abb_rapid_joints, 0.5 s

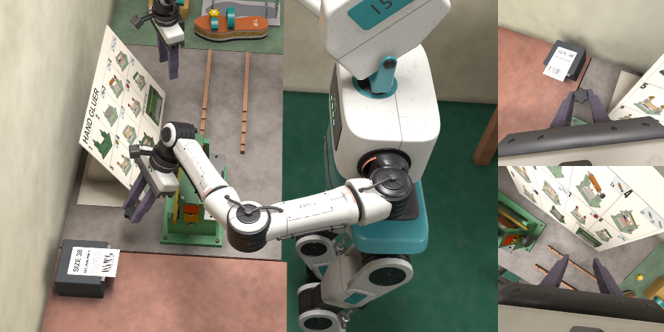R joints 106 39 -101 71 -78 93 5, 560 -286 209, 0 0 -100, 44 -90 0, 60. L joints 89 21 -94 83 -121 86 93, 619 141 128, 44 24 -86, 49 -87 0, 34. Torso joints 358. Base. Camera 407 1136 1616, -4 -61 -79, -100 -1 5
T_ROB_R: MoveAbsJ [105.7,39.5,-100.6,71.3,-78.4,93.4,4.6], vmax, fine, tool0;
T_ROB_R: g_MoveTo 60.4;
T_ROB_L: MoveAbsJ [89.0,20.9,-94.0,82.7,-120.6,86.4,93.1], vmax, fine, tool0;
T_ROB_L: g_MoveTo 34.2;
Set_torso [357.9];
Set_base [0.0,0.0,0.0];

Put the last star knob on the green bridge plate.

T_ROB_R: MoveAbsJ [106.5,39.4,-102.3,71.3,-77.4,92.6,4.5], vmax, fine, tool0;
T_ROB_L: MoveAbsJ [98.1,23.0,-91.1,101.7,-110.1,101.6,109.3], vmax, fine, tool0;
T_ROB_L: g_MoveTo 0.0;
Set_base [0.0,0.1,0.0];
